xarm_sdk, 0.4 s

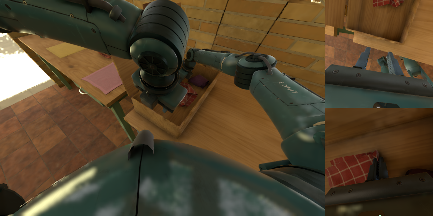R 661 -200 24, 17 22 -96, 71 -70 -4, 3. L 316 -28 242, 34 0 -94, -66 -71 -24, 44. Base. Head -8 52. Camera 103 -10 493, 61 -9 -79, -14 -99 0
right.set_servo_cartesian([660.8, -199.8, 24.0, -177.6, -16.0, 44.6])
right.set_gripper_position(25)
left.set_servo_cartesian([315.7, -28.5, 241.9, -165.7, -14.3, -46.3])
left.set_gripper_position(341)
base.move(0.0, 0.0, 0.0)
head.move(-8.0, 52.0)

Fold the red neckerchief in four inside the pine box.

right.set_servo_cartesian([658.8, -200.5, 30.0, -177.7, -15.7, 44.6])
right.set_gripper_position(0)
left.set_servo_cartesian([316.3, -28.6, 241.7, -165.7, -14.3, -46.3])
base.move(-0.1, -0.2, 0.0)
